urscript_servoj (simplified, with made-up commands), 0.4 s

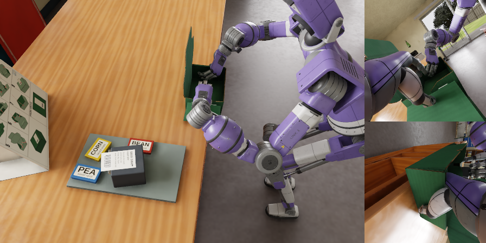R joints 72 49 -42 127 52 -66 -58, 524 -114 771, 73 -10 -68, -11 96 -26, 2, tips 17 36 124, 19 55 125, 3 52 124, -12 48 121. L joints 65 29 -6 99 102 -90 -56, 493 105 830, 1 -58 -82, -1 82 -58, 61, tips 15 -10 124, 21 -86 125, 4 -86 125, -12 -86 122. Torso joints 256. Base. Camera 467 1089 1737, 8 -68 -73, -99 -14 2
right: servoj([1.2508, 0.8487, -0.7333, 2.2203, 0.9018, -1.1432, -1.0177])
right: rq_move(248)
right: set_thumb([0.017, 0.036, 0.124])
right: set_index([0.019, 0.055, 0.125])
right: set_middle([0.003, 0.052, 0.124])
right: set_ring([-0.012, 0.048, 0.121])
left: servoj([1.1348, 0.4978, -0.1128, 1.7244, 1.7882, -1.5632, -0.9690])
left: rq_move(93)
left: set_thumb([0.015, -0.010, 0.124])
left: set_index([0.021, -0.086, 0.125])
left: set_middle([0.004, -0.086, 0.125])
left: set_ring([-0.012, -0.086, 0.122])
set_torso([0.256])
set_base([0.000, 0.000, 0.0000])

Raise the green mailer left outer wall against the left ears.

right: servoj([1.2357, 0.8522, -0.7353, 2.2200, 0.8889, -1.1216, -1.0258])
right: rq_move(255)
right: set_thumb([0.019, 0.074, 0.105])
right: set_index([0.019, 0.034, 0.115])
right: set_middle([0.004, 0.044, 0.120])
right: set_ring([-0.011, 0.045, 0.120])
left: servoj([1.1868, 0.5063, -0.1990, 1.7658, 1.6828, -1.5597, -0.8925])
left: rq_move(125)
left: set_thumb([0.015, -0.016, 0.124])
left: set_index([0.021, -0.078, 0.125])
left: set_middle([0.004, -0.079, 0.125])
left: set_ring([-0.012, -0.079, 0.122])
set_base([0.000, 0.000, 0.0001])
